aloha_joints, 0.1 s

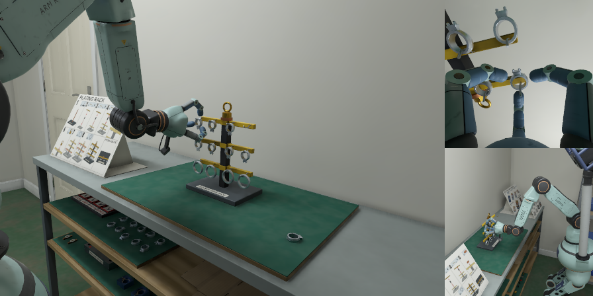R joints -27 36 118 30 -70 -60, 604 198 221, 100 -1 -10, 7 74 67, 38, tips 0 -28 132, 23 13 132, -24 13 132. Torso joints 271. Base. Camera -63 -444 356, 75 62 -23, 64 -77 4
[-0.477, 0.633, 2.061, 0.519, -1.222, -1.046, 0.27, 0.000, -0.028, 0.132, 0.023, 0.013, 0.132, -0.024, 0.013, 0.132, 0.271, 0.000, 0.000, 0.000]

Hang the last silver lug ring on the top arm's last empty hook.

[-0.477, 0.633, 2.061, 0.519, -1.222, -1.046, 0.28, 0.000, -0.028, 0.132, 0.024, 0.014, 0.132, -0.024, 0.014, 0.133, 0.271, 0.000, 0.000, 0.000]
